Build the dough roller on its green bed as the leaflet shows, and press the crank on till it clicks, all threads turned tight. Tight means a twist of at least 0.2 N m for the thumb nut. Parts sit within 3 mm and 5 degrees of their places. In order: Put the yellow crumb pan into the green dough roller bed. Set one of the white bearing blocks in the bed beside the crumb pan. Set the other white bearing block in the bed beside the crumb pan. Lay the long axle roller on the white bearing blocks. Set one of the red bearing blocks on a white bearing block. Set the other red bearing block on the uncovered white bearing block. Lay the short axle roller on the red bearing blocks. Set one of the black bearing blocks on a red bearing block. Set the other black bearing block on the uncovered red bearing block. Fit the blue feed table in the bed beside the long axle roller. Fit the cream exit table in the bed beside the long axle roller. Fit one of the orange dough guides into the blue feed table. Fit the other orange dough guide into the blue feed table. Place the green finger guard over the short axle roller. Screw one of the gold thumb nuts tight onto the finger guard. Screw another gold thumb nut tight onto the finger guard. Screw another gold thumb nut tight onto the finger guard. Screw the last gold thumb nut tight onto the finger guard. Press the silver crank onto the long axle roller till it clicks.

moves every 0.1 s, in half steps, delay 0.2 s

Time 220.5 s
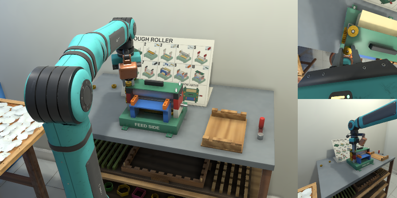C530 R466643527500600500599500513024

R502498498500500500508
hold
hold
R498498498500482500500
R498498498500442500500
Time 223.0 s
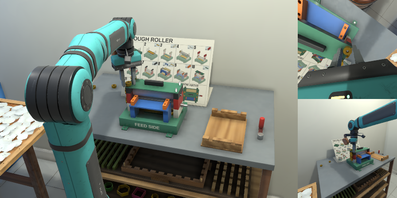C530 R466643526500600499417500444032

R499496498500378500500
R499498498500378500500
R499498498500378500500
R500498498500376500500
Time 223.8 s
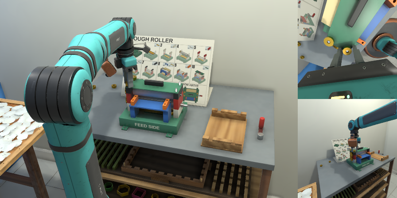C530 R466643526500600500558500418032

R499498498500490500481
R499498498500552500500
R501498497500596500500
R500498497500618500500
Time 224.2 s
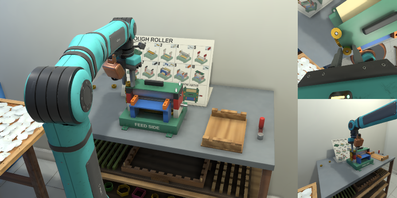C530 R466643527500600500581500441024

R500498497500624500500
R501498498500624500500
R501498498500622500500
R500498498500622500500
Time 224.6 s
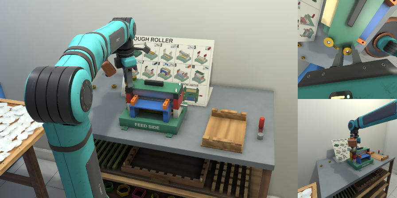C530 R466643526500600500520500402024

R500498498500622500500
R499498498501624502500
R501498497501624502500
R502498499500622500500
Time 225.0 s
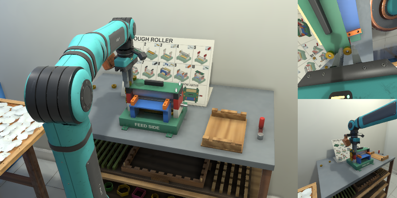C530 R466643526501600500444500417024

R501498498500622500500
R501498498500622500500
R501498498500624500500
R500498500500624500500
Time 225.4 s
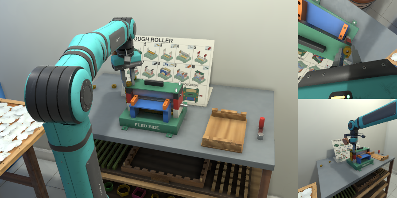C530 R466643526500600500402500482024

R502498500500622500500
R502498499502622499500
R502498499502622499500
R502498499502624499500
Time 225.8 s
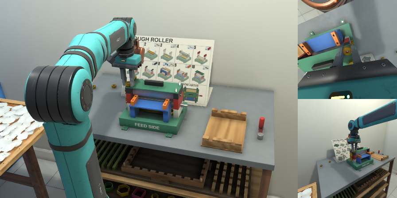C530 R466643526499600499419500558024

R501498498500624500500
R501498498500622500500
R502498499500622500500
R502498498500622500500
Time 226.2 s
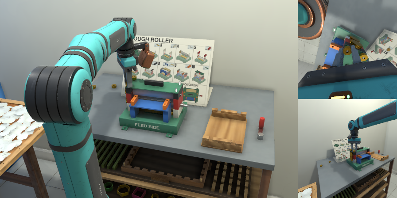C530 R466643526499600500485500599024

R502498498500624500500
R501498497499624498500
R502498499499622498500
R501498499500622500500
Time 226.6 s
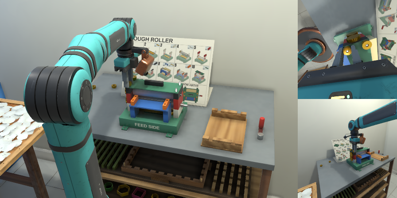C530 R466643526500600501560500580024

R501498498500606500500
R501498498500566500500
hold
hold
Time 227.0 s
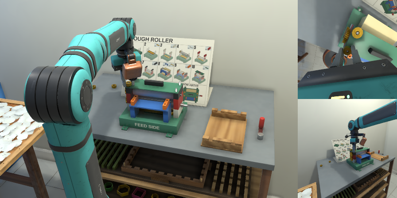C530 R466643526500600500598500520024

hold
R502498498500500500510
R502498498500500500509
hold
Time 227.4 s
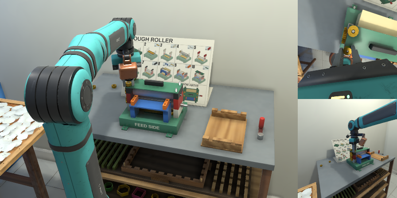C530 R466644526500600500599500514033

hold
R498496498500498500500
R498498498500466500500
R498498498500424500500
R498498498500394500500
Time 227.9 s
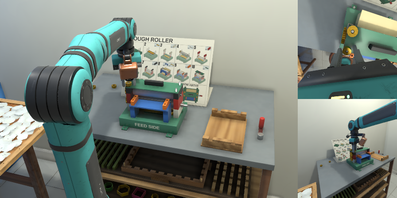C530 R467643527500600500599500516033

R499498497500384500500
R499498497500382500500
R500498497500382500500
R500498497500382500500
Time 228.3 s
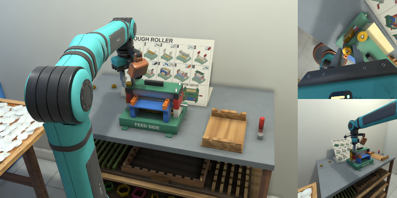C530 R466643526500600500568500573033

R499498498500382500500
R499498498502382499500
R500496498502382500500
R500496498502382500500
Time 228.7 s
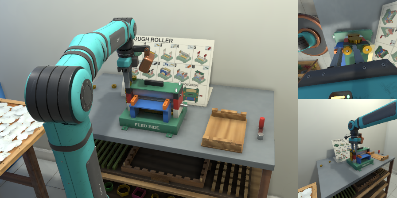C530 R466644526500600499499501600033

R501498498500382500500
R501498498500382500500
R500498497500382500500
R499498498500382500500
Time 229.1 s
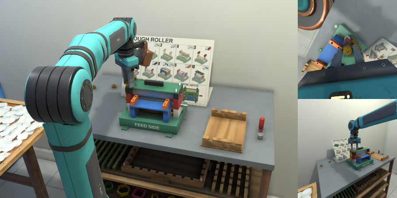C530 R466643526500600500430500571033

R499498498500382500500
R499498498500382500500
R500498498500382500500
R500498498500382500500
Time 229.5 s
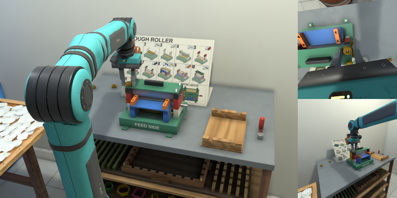C530 R466643526500600500400500493033

R501498498500384500500
R501498498500416500500
R500498497500460500481
R499498499500524500500
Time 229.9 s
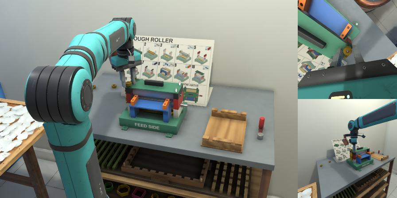C530 R466643526501600500425500433033

R499498499501576501500
R500498500501608501500
R500498500500620500500
R500498500500622500500
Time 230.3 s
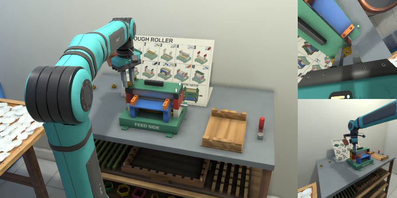C530 R466644526500600500414500449024

R500498500500624500500
R500498500502622500500
R502498500502622500500
R502498499502622499500
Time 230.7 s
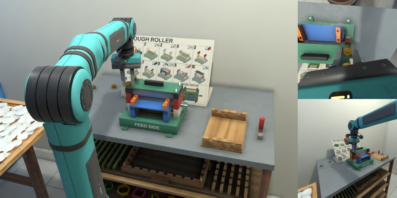C530 R466644526500600499406500533024

R502498499500622500500
R501498499500622500500
R503498500501622498500
R503498499501622498500
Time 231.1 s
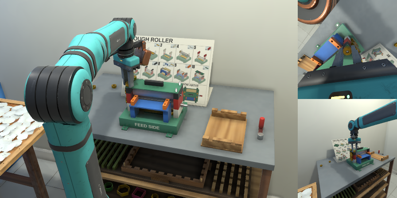C530 R466644526499600500448500585024

R502498499501620498500
R502498498500590500500
R500498498500548500500
hold
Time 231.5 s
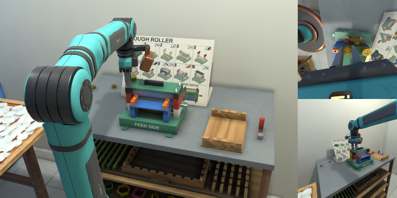C530 R466644526500600500521500598025

hold
hold
R499498498500544500500
R499498498500582500500
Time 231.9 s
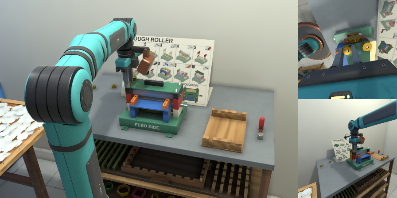C530 R466644526500600500533500594024

R500498500500574500500
R500498500500536500500
R499498498500500500500
hold
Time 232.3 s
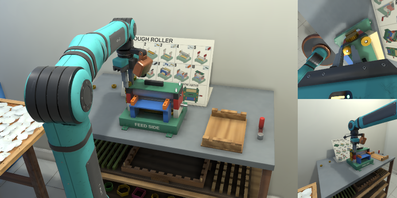C530 R466644526500600500565500576023

hold
R500498497
hold
R500498497500498500510
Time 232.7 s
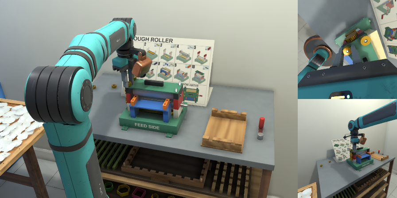C530 R466644526500600500564500577023

R500498497500498500509
hold
R499488498
R499472498
R495450507500490500500
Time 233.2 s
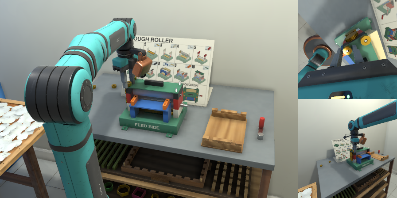C530 R466643526500600500563500578032

R487432519500472500500
R472432539500452500500
R459446556500438500509
R450468566500430500500
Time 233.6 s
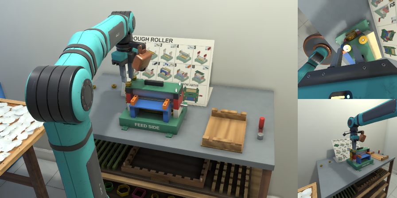C530 R465634529500600500554500584032

R448484569500426500500
R449496566501422502500
R453502563500420502500
R457508562502420502500
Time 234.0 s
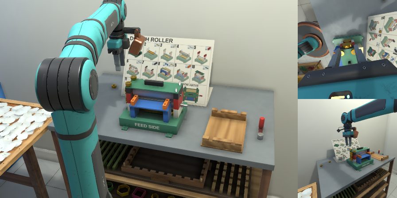C530 R455629543500600499505501600041

R457512561502420500500
R459516559502418500500
R460516558502418501500
R463520558500418500500
